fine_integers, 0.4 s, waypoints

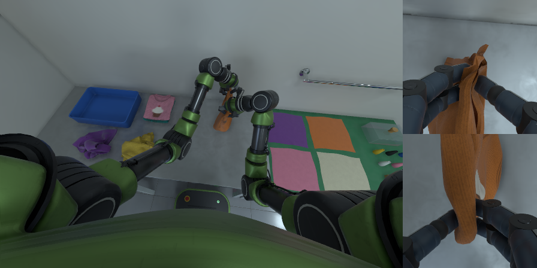R 529 -91 214, 36 11 -93, -7 -99 -15, 4, tips 0 -16 145, 12 3 147, -12 6 147. L 673 -97 215, 34 -19 -92, -10 -98 16, 3, tips 0 12 145, 12 -7 147, -12 -10 145. Base. Head 5 62. Camera 98 5 784, 46 4 -88, 9 -100 0
52904,-9055,21368,-29563,1443,-5450,394,0,-1638,14510,1151,349,14722,-1152,584,14711,67252,-9748,21501,29151,-1055,5261,291,0,1173,14468,1151,-694,14724,-1152,-961,14536,0,0,0,888,10828

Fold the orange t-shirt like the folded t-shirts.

52568,-8129,17020,-29542,890,-4928,0,0,251,13697,1151,-1219,13928,-1152,-876,14005,66903,-8196,17056,29287,-419,4879,0,0,-431,13739,1152,792,14043,-1151,34,14132,-10,-17,-4,893,10829
